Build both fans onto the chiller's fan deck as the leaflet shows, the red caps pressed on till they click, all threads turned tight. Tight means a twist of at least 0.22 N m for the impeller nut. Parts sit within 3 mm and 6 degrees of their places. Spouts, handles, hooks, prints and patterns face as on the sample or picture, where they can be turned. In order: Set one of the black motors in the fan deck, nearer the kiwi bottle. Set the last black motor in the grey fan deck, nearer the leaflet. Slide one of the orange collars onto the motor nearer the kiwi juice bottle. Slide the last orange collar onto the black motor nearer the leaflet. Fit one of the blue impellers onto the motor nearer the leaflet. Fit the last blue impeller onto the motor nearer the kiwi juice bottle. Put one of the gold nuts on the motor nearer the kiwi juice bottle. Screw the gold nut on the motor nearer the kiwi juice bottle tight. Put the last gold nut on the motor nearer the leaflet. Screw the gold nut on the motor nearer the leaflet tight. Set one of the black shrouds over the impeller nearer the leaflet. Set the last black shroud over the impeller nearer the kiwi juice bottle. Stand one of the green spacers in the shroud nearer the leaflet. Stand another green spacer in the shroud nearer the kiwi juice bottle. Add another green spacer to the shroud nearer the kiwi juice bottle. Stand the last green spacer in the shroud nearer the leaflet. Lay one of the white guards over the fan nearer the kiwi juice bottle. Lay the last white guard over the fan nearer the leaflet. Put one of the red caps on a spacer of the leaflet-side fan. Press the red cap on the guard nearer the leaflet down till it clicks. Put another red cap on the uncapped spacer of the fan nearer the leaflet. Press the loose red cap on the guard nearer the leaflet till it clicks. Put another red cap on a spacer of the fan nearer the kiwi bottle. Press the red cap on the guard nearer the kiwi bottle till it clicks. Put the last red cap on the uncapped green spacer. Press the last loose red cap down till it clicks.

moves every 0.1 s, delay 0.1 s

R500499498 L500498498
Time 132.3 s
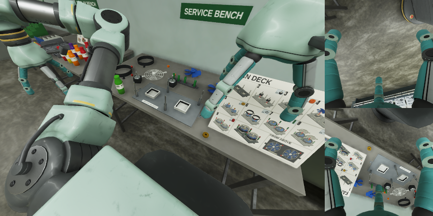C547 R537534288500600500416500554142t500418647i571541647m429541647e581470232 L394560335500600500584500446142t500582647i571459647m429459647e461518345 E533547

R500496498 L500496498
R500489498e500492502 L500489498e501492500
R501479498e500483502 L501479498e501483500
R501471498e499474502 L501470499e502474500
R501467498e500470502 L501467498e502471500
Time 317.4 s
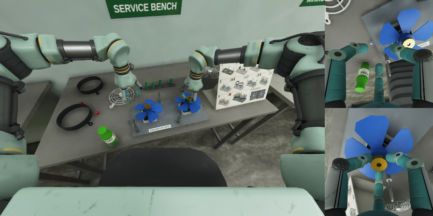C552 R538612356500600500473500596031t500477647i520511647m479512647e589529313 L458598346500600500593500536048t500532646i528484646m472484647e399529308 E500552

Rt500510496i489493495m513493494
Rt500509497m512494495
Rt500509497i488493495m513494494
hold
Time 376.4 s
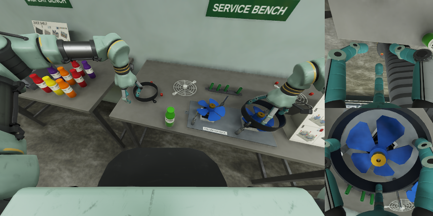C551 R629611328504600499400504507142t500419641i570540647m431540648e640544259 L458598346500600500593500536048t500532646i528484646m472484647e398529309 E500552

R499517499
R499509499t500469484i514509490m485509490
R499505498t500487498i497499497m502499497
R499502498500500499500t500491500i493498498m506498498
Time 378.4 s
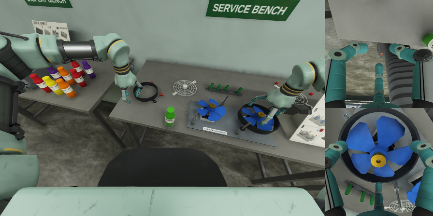C551 R629611328505600499400505507126t500429647i562535646m438535647e640544259 L458598346500600500593500536048t500532646i528484646m472484647e398529309 E500552

R499498499
R498494500
R497486501
R491477508500500501500
R481470518500500502500
R471469529t500507500i493496500m506497500e486485534
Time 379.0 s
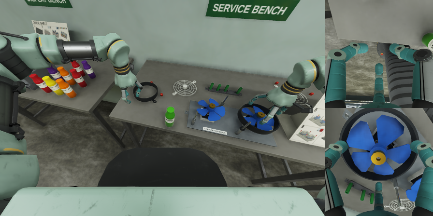C551 R628608328505600499400505507126t500429647i562535646m438535647e639544259 L458598346500600500593500536048t500532646i528484646m472484647e398529309 E500552

R463473538501500503500t500512500i489494500m510494500e481485543
R462480540501500503500i489494500m510494500e478486546
R466487535t500507500i489494500m510494500
R475491525t500504500i489494500m510494500
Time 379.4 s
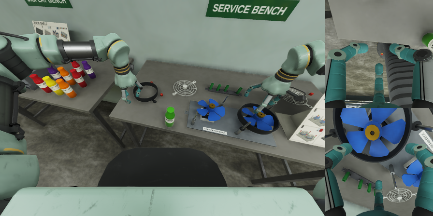C551 R619600339502600500400502507107t500439647i553530646m446531647e635540270 L457598346500600500593500536048t500532646i528484646m472484647e398529309 E500552

R485494514t500504500i489494500m510494500
Rt500506500i489494500m510494500
Rt500508500i489494500m510494500
Rt500509500i490494500m510494500
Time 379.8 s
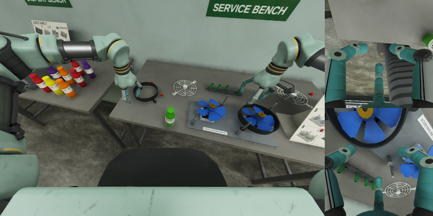C552 R613598345501600500400501507083t500445647i539523646m459524647e631538277 L458598346500600500593500536048t500532646i528484646m472484647e398529308 E500552

Rt500508500i496498500m510495500
Rt500511500i496498500m505498500
Rt500512500i497498500m504498500 B501498500
Rt500501500i498498500 B505491500
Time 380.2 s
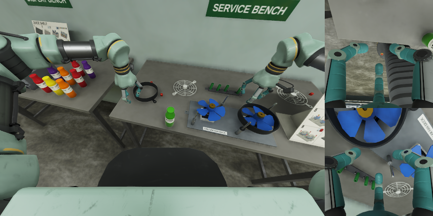C551 R613598346501600500400501507063t500457647i532519646m468519647e631538277 L458598346500600500593500536048t500532646i528484646m472484647e398529309 E500552

Rt500504499i491495498m509495498 B511479500
R502501500500500501500t500501500i499500500m501499500 B517466500
Rt500508499i494497499m506496498 B522456499
Rt500501500i503502501m497502501 B526448499
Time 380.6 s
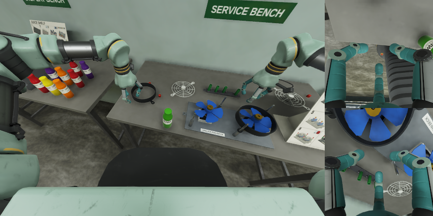C551 R614597346501600500400501507052t500462646i527516646m473516646e637538280 L459598347501600500593499536048t500532646i528484646m472484647e405529312 E500552

Rt500502500 B528444499
B528444500
Rm498501500 B527448499
Rt500501500 B524455499
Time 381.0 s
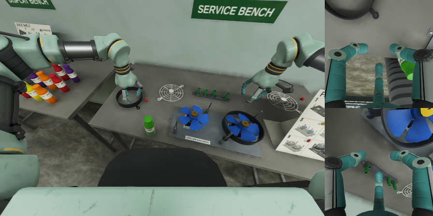C552 R612599345500600500400500507053t500464646i529517646m471517647e630538276 L457598346499600500593501536048t500532646i528484646m472484647e397529308 E500552

B519464500
B513474500
R496496497 B506486500
hold
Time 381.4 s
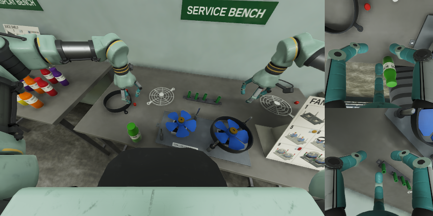C552 R611598345500600500400500507053t500465646i530517646m470517646e630538275 L456598345500600500593501536048t500532646i528484646m472484647e396529307 E500552

hold
hold
hold
hold
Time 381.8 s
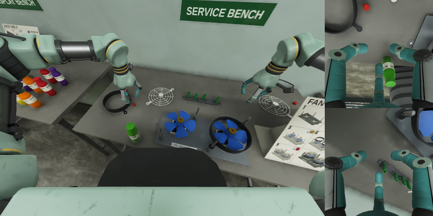C551 R612597345500600500400500507053t500465646i530517647m470517646e632538277 L457598346500600500593500536048t500532646i528484646m472484647e399529309 E500552

hold
hold
hold
hold
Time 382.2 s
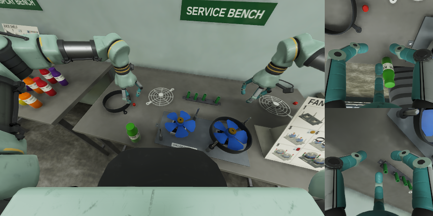C552 R612599345500600500400500507053t500465646i530517647m470517646e631538276 L458598346500600500593500536048t500532646i528484646m472484647e398529308 E500552

hold
hold
hold
hold
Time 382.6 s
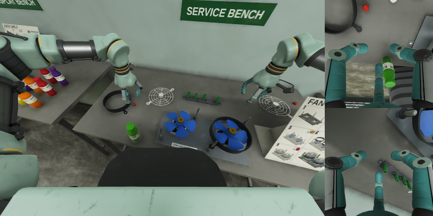C551 R613598345500600500400500507053t500465646i530517647m470517646e631538277 L458598346500600500593500536048t500532646i528484646m472484647e398529309 E500552

L493501503t500503500i502499500m499499500
L485504508500501500500t500511500i509495500m491494500
L472512518500503500500t500519500i517490500m484490500
L461520526500505500500t500524500i522487500m478487500
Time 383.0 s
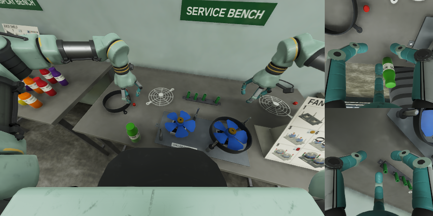C552 R612598345500600500400500507053t500465646i530517647m470517646e631538277 L456599347500600500593500536053t500535646i530483646m470483647e397529308 E500552

L453527532500507500500t500527500i524486500m476486500
L450530535500509500500t500521500i520488500m480488500
L449531536501511500500t500514500
L448531536501511500500
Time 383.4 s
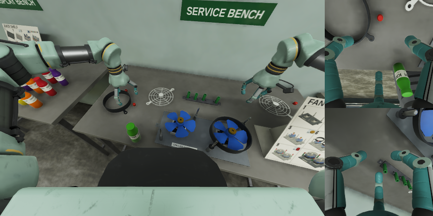C551 R613598345500600500400500507053t500465646i530517647m470517646e631538277 L444606356500600499595500530113t500565647i555468647m444468647e395533307 E500552

L448531535501511500500
L450530534501510500500
L457526529501508500500
L466520523
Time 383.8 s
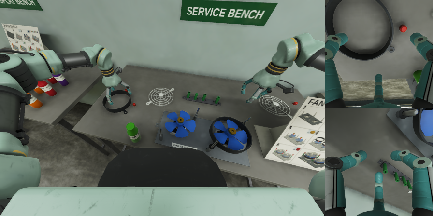C551 R613598345500600500400500507053t500465646i530517647m470517646e631538277 L427617369500600500598500518126t500571647i561464647m439464647e395542308 E500552

L478512514501503500500
L488506507
hold
hold
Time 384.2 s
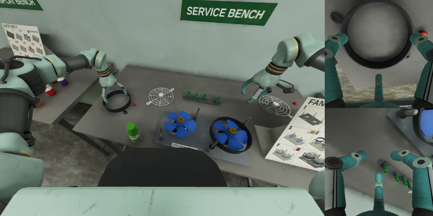C552 R613598345500600500400500507053t500465646i530517647m470517646e631538276 L420621374500600500599500514126t500571647i561464647m439464647e396544309 E500552

hold
hold
L499501498500498500500
L499504498500496500500
L499508498500491500500
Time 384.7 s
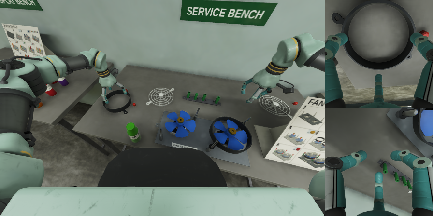C552 R613598345500600500400500507053t500465646i530517647m470517646e631538276 L420622374500600500599500515126t500571647i561464647m439464647e396545309 E500552

L499512498500487500500
L500516499500485500500
L500520499500485500500
L500522498500488500500
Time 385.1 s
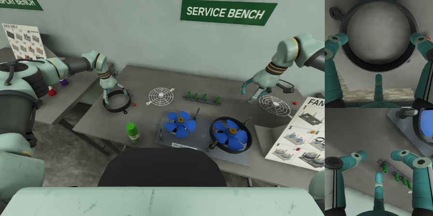C552 R613598345500600500400500507053t500465646i530517647m470517646e631538276 L420625374500600500597500525126t500571647i561464647m439464647e396547309 E500552

L499523498500492500500
L499521498
L499518498500498500500
L499512498
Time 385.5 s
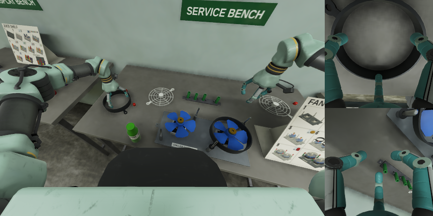C552 R613598345500600500400500507053t500465646i530517647m470517646e631538276 L420632374500600500594500535126t500571647i561464647m439464647e397551310 E500552

hold
hold
hold
hold
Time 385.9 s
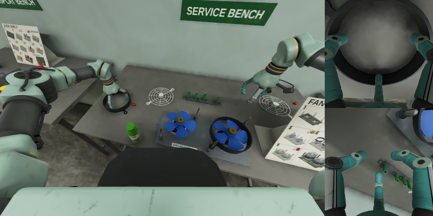C552 R613598345500600500400500507053t500465646i530517647m470517646e631538276 L420636374500600500593500536126t500571647i561464647m439464647e398553310 E500552

Lt500502499i503499499m498499499
Lt500512497i511494497m489494497
Lt500523491i523487490m477487490
Lt500530485i529483484m470483484
Lt500528484i527485483m473485483
Lt500527484
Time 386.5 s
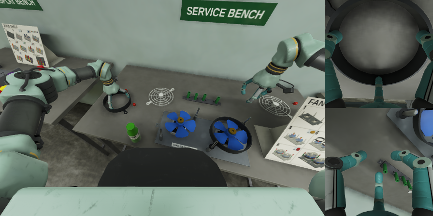C552 R613598345500600500400500507053t500465646i530517647m470517646e631538276 L420636374500600500593500536142t500580644i569460645m431460645e398553310 E500552

Lt500528483i530481480m471481480
Lt500534477i534477474m466477474
Lt500538473i538474468m462474468
L500498499t500542468i541471461m459471461
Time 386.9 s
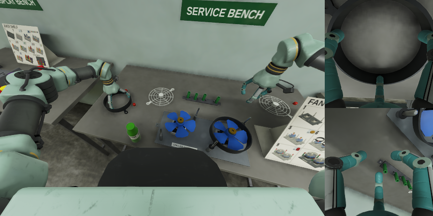C551 R613598345500600500400500507053t500465646i530517647m470517646e631538277 L420635374499600500593501536142t500582642i569464647m431464647e398553310 E500552

L500489498500501499500t500545463i544469453m456469454
L502475498500504499500t500548459i547467446m453467447
L507457495501509499500t500548457i549466440m451466441
L514443491501515499500t500549456m451465441
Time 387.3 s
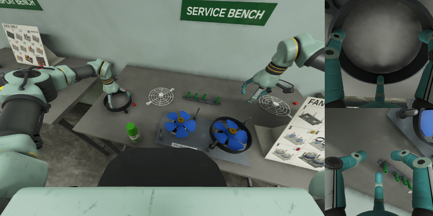C552 R613598345500600500400500507053t500465646i530517647m470517646e631538276 L420632374499600500594501534142t500583641i569464649m430465648e397550309 E500552

L523438485501521499500t500549456i549465440
L532439480500525500500t500550456m452465441
L541445476500528500500t500550455
L548452474500529500500t500550455m452465441
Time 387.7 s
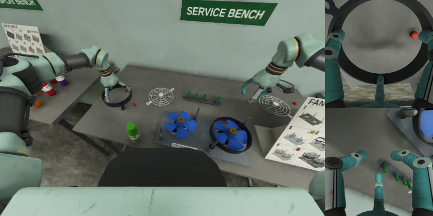C551 R613598345500600500400500507053t500465646i530517647m470517646e632538277 L428614370500600501599500513142t500583641i569464649m430465648e395537308 E500552

L553460471499529500500t500551455m452464441
L557466469499529500500i549464441
L559472467500528500500t500551455
L561477466500528500500m452464441
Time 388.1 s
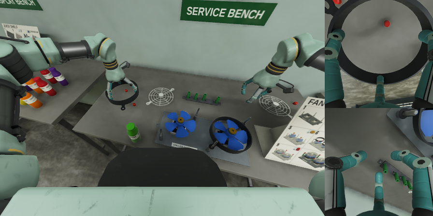C552 R613598345500600500400500507053t500465646i530517647m470517646e631538277 L442603363500600500599500486142t500583642i569464648m431464648e397531308 E500552

L562481465500528500500t500552455i548467441
L563485465500529500500t500552455
L563488465500529500500m452468441
L564491464500529500500t500553454m452468441
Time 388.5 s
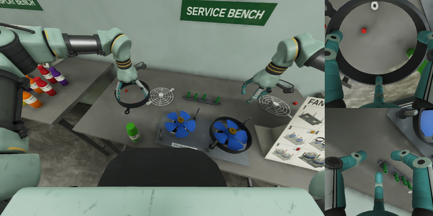C551 R613598345500600500400500507053t500465646i530517647m470517646e631538277 L463596351500600501588501453142t500581641i569460647m431460648e407524312 E500552

L564493464500529500500t500553454
L564496464500529500500t500553455
L564498464500528500500t500553455
L564500464499528500500t500553455
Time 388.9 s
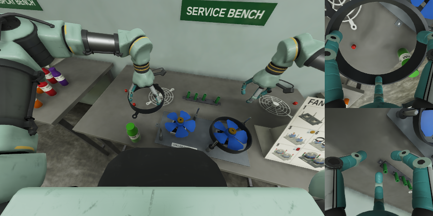C552 R613598345500600500400500507053t500465646i530517647m470517646e631538277 L481594342499600501573501431142t500580641i569459647m431459648e417522315 E500552

L564501464499528500500t500553455
L564503465500528500500t500553455
L563505465500528500500t500553455
L561507466500525500500t500553455
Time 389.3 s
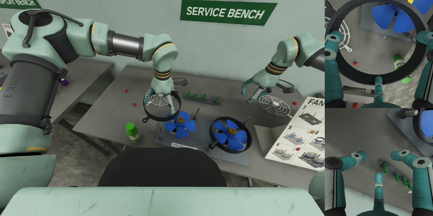C551 R612598345500600500400500507053t500465646i530517647m470517646e631538277 L501595332499600501549501413142t500580641i569459647m431459648e433521318 E500552

L552508470500520500500t500553455
L540509476500514499500t500553455i548470442
L524506485t500553455
Lt500553455
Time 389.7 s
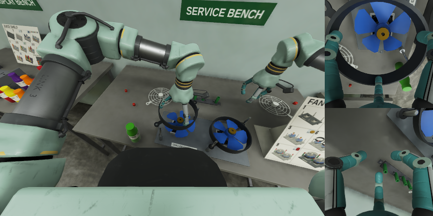C551 R612598345500600500400500507053t500465646i530517647m470517646e630538277 L519598322499600501526501403142t500580641i569459647m431459648e451523319 E500552

Lt500553455
Lt500553455
L499499499500500500500t500553455i548470442
Lt500553455
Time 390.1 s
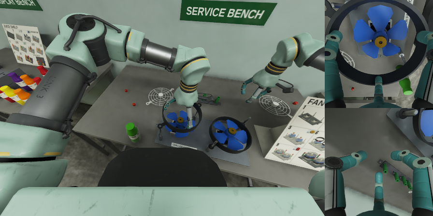C551 R612598345500600500400500507053t500465646i530517647m470517646e631538277 L521599321500600501524501403142t500580641i569459647m431459648e452523319 E500552

Lt500553455
Lt500553455
Lt500553455
L498499498t500553455i549470442
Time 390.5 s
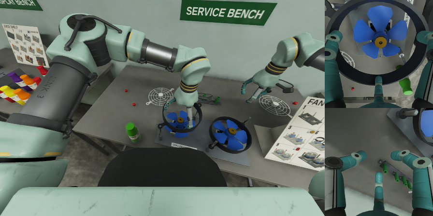C551 R612598345500600500400500507053t500465646i530517647m470517646e631538277 L521599321499600501524501403142t500580641i569459647m431459648e453524319 E500552

L498501497498500499500t500553455
L498503496496500499500t500553455
L499504495494500498500t500553455
L499505496495500498500t500553455m451470442
L499506497t500553455
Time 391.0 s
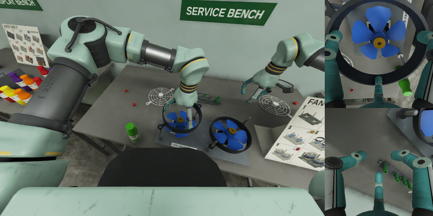C551 R612598345500600500400500507053t500465646i530517647m470517646e631538277 L521600320500600498524498403142t500580641i569459647m431459648e452525320 E500552

L499506498t500553455
L499506498t500553455
L499505498t500553455
Lt500553455
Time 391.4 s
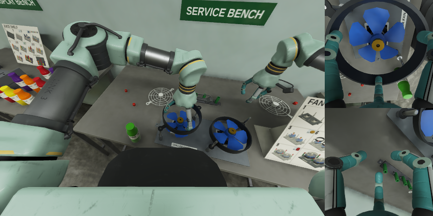C551 R612598345500600500400500507053t500465646i530517647m470517646e631538277 L521602320501600495524495403142t500580641i569459647m431459648e451528320 E500552

Lt500553455
Lt500553455
Lt500553455i549470442
Lt500553455
Lt500553455
L499501499t500553455
L499509499t500553455
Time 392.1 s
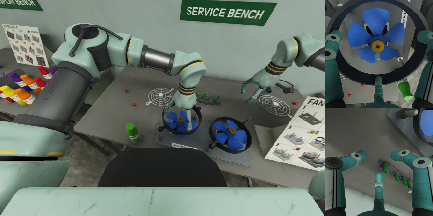C551 R612598345500600500400500507053t500465646i530517647m470517646e631538277 L521603320501600495524495403142t500580641i569459647m431459648e451528320 E500552

L498519499t500553455
L498528498
L498532498500500500500t500553455
L499530499
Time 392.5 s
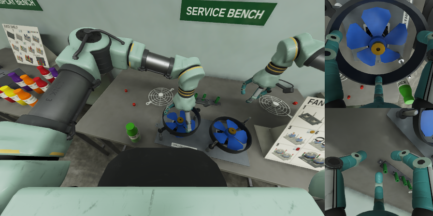C551 R612598345500600500400500507053t500465646i530517647m470517646e631538277 L521609320501600495524495403142t500580641i569459647m431459648e452533321 E500552

L499525499t500553455i549471442
L499517499t500553455i549471442
L499510499t500532484i514491490m486490490
L499505498t500514498i497501497m503501497
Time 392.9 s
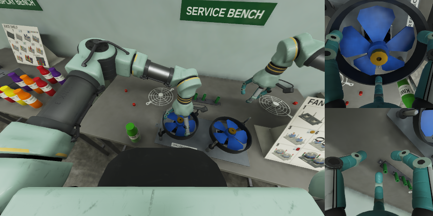C552 R612598345500600500400500507053t500465646i530517646m470517646e631538277 L521616320501600495524494403142t500581641i569460647m431460648e453537322 E500552

L499503498t500509501i494503499m506503499
L499501495t500500503i495500500m504500499
L499498495t500490503i496502501m504502500
L499494496t500491502
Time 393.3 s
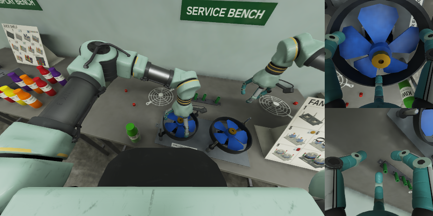C552 R612598345500600500400500507053t500465646i530517647m470517646e631538276 L521618320501600495524495403140t500585645i565463646m436463646e453538321 E500552

L499491498t500493501i498501500
L499488499t500495500
L499485500t500496500
L499482499
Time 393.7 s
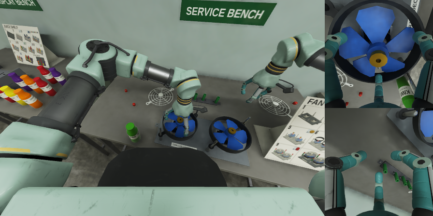C551 R612598345500600500400500507053t500465646i530517646m470517646e631538277 L521616320501600495524495403129t500575647i562464647m439464646e453537322 E500552

L499481499t500501500i498501500m501501500
L499485498t500499500i499500500m499500500
hold
Li501500500m499500500
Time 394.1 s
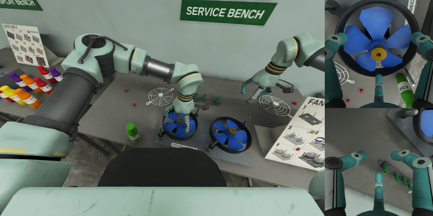C552 R612598345500600500400500507053t500465646i530517647m470517646e631538277 L521611320501600495524495403126t500573647i561465647m439465646e452533321 E500552

Li501500500
hold
hold
hold
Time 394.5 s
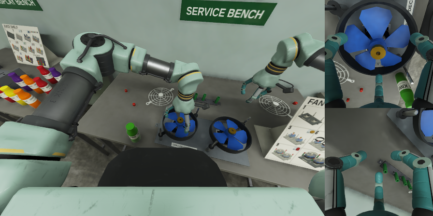C551 R612598345500600500400500507053t500465646i530517647m470517646e631538277 L521611320501600495524495403126t500571647i562465647m438465646e452533321 E500552

hold
R498498499i500499500 L498497499
R495500503t500505500i496497500m504497500 L498487499
R490503509 L494476500500499500500
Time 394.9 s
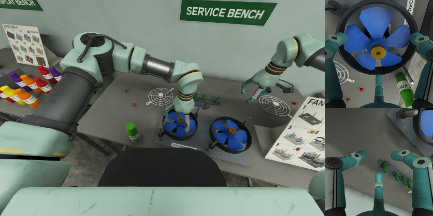C551 R612598345500600500400500507053t500465646i530517646m470517646e631538277 L521611320501600495524495403126t500571647i562465647m438465646e452533321 E500552

R481511520i496498500 L478468503500495500500
R473520530t500505500i496498500m504498500 L458467506500489500500t500496500i496502500m504502500
R467527537t500501500i499500500m501500500 L441472509500480501500t500488500i489506500m511506500
R464530541t500504499i495497498m506497498 L430480510499471501500m511506500e433492494
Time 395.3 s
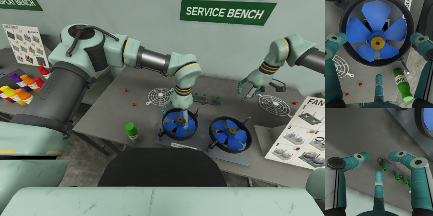C551 R607602352500600500400500507042t500472646i525514646m475514646e625540286 L514602321501600495530495405122t500569647i560466647m440466646e441526321 E500552

R463531542t500502500i498499500m502499500 L426486511500465501500t500491500i489506500m511506500e430497491
R465531540t500504499i495497499m505497499 L425491511500462502500t500496500i489506500m511506500
R470527534t500508497i490494496m509495496 L425493511500462502500t500497500i489506500m511506500
R477521526t500501500i498499500m502499500 L425495511500461502500t500495500i490506500m511506500
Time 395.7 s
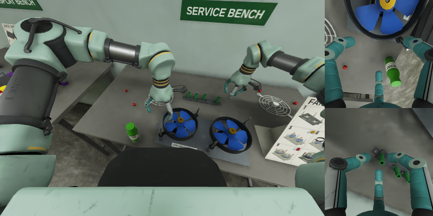C552 R598611363500600499400500507036t500474646i522513646m478513646e617544295 L495598324502600495557495418097t500559647i548472647m452472646e425525318 E500552

R485513516t500498501i503502501m497502501 L425496511500461502500t500492500i496503500m505503500
L424497510501461502500t500491500i496503500m504503500
L424498511501461502500t500491500
Rm499501501 L424500511501461502500t500500499i498501500m502501500
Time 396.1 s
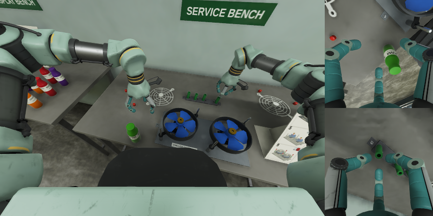C552 R592617371500600500400500507034t500475646i521513646m478513646e610548302 L470597329502600497588496453077t500550647i539478647m461478646e400526308 E500552

L424501511501461502500t500497499i492504499m508504499
L425501512501461502500t500497500i499500500m501500500
L425502512501462502500t500495500i496502499m504502499
L427502511501465502500t500489499i491505498m509505498
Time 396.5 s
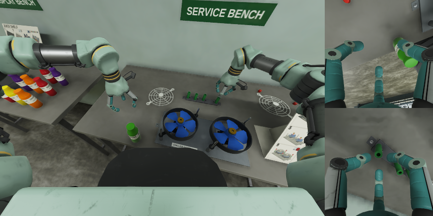C552 R592617371500600500400500507036t500474646i522513646m478513647e610548302 L449597332502600498599498488068t500547646i535480646m466480646e387527300 E500552

L436502509501472502500t500498500i502499500m498499500
L448502507501480501500
L467501504501488501500
Lm496498501
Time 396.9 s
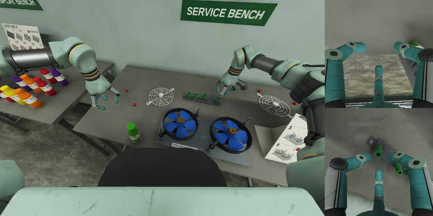C551 R592617371500600500400500507036t500474646i522513646m478513647e610548302 L428598336501600499597499523066t500542646i535480646m465480646e375530288 E500552

hold
hold
hold
hold
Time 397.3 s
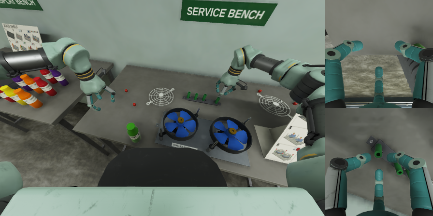C552 R592617371500600500400500507036t500474646i522513646m478513647e610548302 L425599337500600500597500526070t500543646i537479646m463479647e374530287 E500552

hold
hold
hold
L501498498
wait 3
